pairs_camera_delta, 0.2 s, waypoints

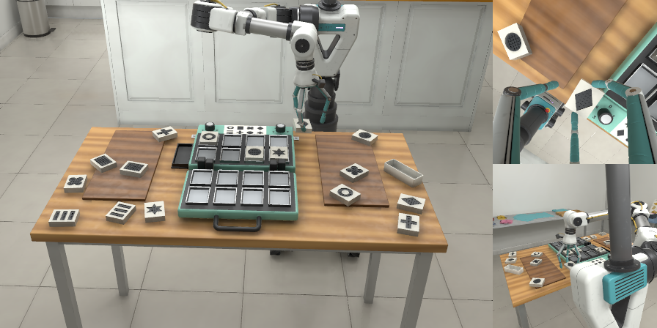R 217 -146 1928, 11 85 52, -99 12 1, 79, tips 0 -45 199, 40 23 200, -41 23 200. Base. Camera 976, 0 -85 -53

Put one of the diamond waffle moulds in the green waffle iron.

position x=-57 y=+6 z=-69 rotation rx=+0.3 ry=+2.9 rz=-0.8 grip=-15 thumb thumb_x=+0 thumb_y=+0 thumb_z=+0 index index_x=-8 index_y=-1 index_z=-1 middle middle_x=+9 middle_y=-2 middle_z=-1 | base forward=+0 left=+0 turn_left=+0.0
